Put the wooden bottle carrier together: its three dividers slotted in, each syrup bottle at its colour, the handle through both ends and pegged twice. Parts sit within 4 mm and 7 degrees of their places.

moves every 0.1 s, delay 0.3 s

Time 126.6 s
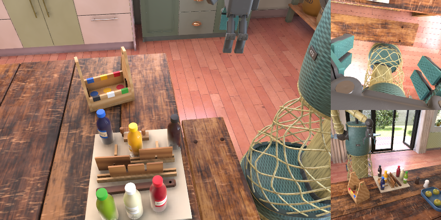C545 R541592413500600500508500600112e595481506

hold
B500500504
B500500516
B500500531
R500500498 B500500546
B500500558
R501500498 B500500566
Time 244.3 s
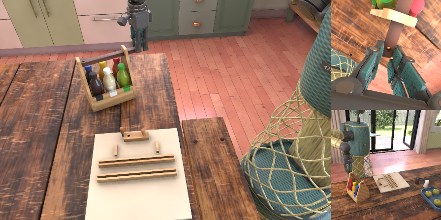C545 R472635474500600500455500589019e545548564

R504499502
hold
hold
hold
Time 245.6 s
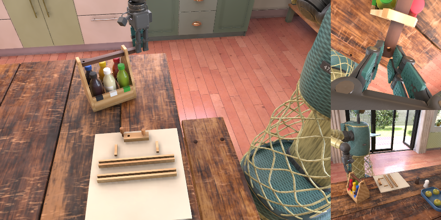C545 R472635474500600500455500589019e545548564

hold
hold
R499500498
R501500500
R503500501
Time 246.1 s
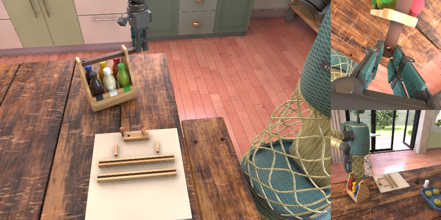C545 R472635474500600500455500589019e545548564

R505500502
R505500502
hold
hold
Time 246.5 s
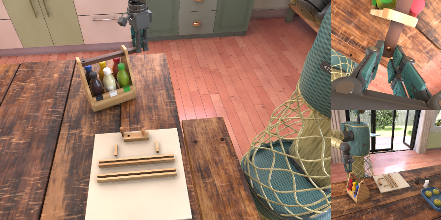C545 R472635474500600500455500589019e546548565

hold
R501498499501500499500e498502499
R500497500
hold
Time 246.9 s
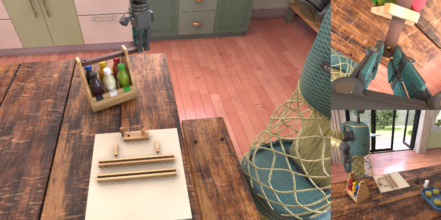C545 R473635475500600500455500589019e546548566

hold
R501499499500500500500
hold
hold
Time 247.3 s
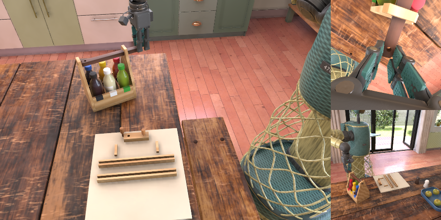C545 R473634475501600501455500589019e546549565

R499500498
R497500496
R495500495
R495499496
R497499497
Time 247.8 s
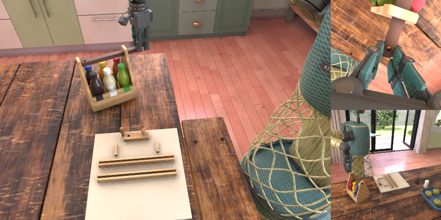C545 R472634474501600501455500589019e545548564

hold
R497500497
hold
hold
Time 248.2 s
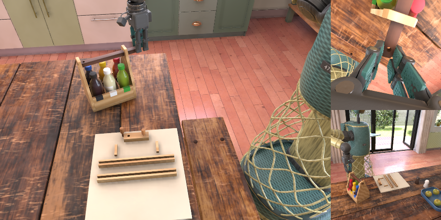C545 R472635474501600501455500589019e545548563

R499499498
R501499499
R503499500
R505499502
R505498501
hold
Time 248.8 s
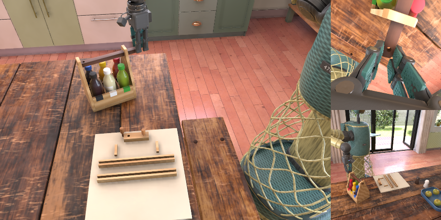C545 R472635474501600501455500589019e545548564

hold
hold
R499500498
R497500497
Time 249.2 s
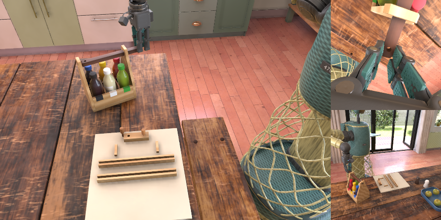C545 R473634474501600501455500589019e546548565

R495500496
R495499496
hold
hold
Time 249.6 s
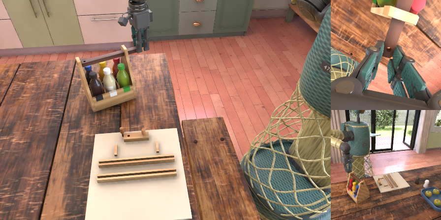C545 R472635474501600501455500589019e545548563

hold
R498499498
R494499496
R489499494
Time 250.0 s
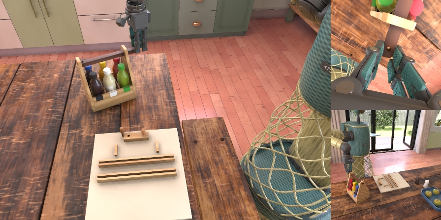C545 R471635473501600501455500589019e544547563

R487499493
R489499494e492501491
R493500495
R496499498
